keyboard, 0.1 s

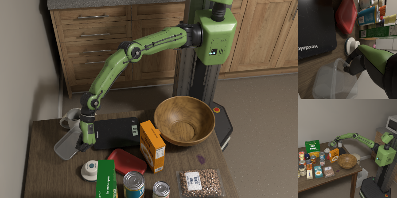R -284 1205 843, -63 76 -19, 54 25 -80, 0, tips 15 42 124, 22 53 125, 7 44 70, -10 40 62. Camera 1255, 1 72 69, 100 -2 0

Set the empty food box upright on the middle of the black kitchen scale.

> r5 middle 0 0 -2 ring 0 0 -1
